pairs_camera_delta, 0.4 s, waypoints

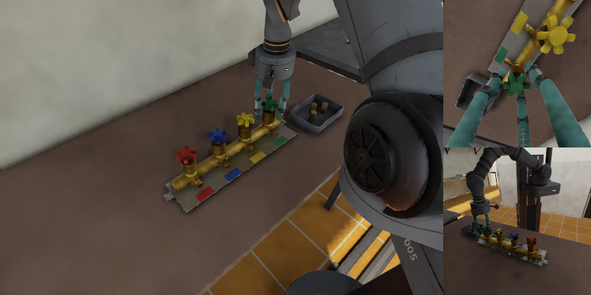R 146 -111 713, 6 67 74, -91 35 -24, 58. Base. Camera 552, -6 -67 -74

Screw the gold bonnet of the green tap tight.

position x=+1 y=+0 z=+0 rotation rx=-2.7 ry=-29.1 rz=-31.9 | base forward=+0 left=+0 turn_left=+0.0
